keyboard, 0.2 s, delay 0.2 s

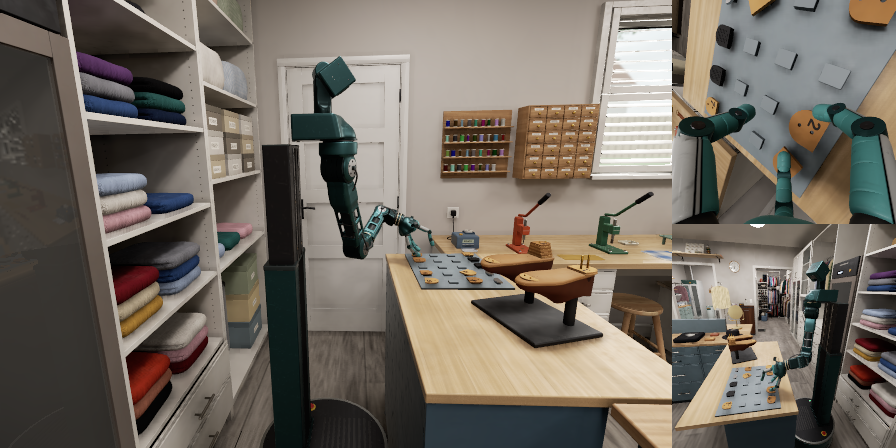R 380 439 1495, 55 83 -13, -81 56 19, 76, tips 0 -47 153, 40 23 152, -40 23 152. Base. Camera 1433, 0 21 98, 100 2 0

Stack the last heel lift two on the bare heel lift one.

> f5
